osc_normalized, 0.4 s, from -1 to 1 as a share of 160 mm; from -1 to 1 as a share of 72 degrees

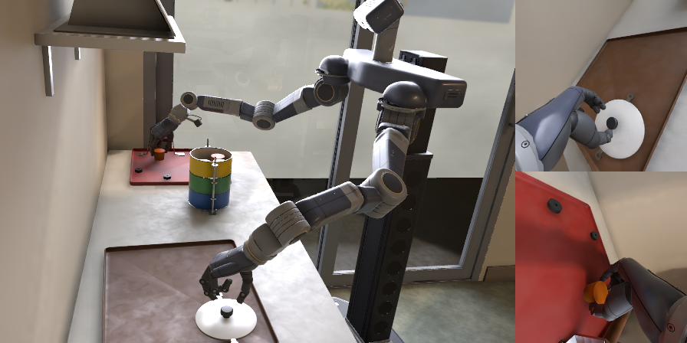R 645 -508 37, 13 -24 -96, 88 48 0, 30, tips 15 16 124, 15 77 126, 6 44 74, -10 40 66, -21 39 59. L 622 480 69, 0 0 -100, -85 53 0, 42, tips 15 -18 124, 24 -75 126, 6 -75 125, -9 -40 66, -21 -39 60. Base. Camera 875 1299 706, -31 -87 -37, -95 30 9

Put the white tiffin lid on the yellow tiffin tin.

[-0.001, -0.002, -0.021, 0.001, -0.005, -0.001, 0.83, 0.005, 0.044, -0.011, 0.012, -0.050, -0.016, 0.000, 0.000, -0.020, 0.000, 0.000, -0.019, -0.002, 0.000, -0.019, 0.000, 0.000, 0.000, 0.000, 0.000, 0.000, 0.13, 0.000, 0.000, 0.000, 0.000, 0.000, 0.000, 0.000, 0.000, 0.000, 0.000, 0.000, 0.000, 0.000, 0.000, 0.000, 0.000, 0.000, 0.000]
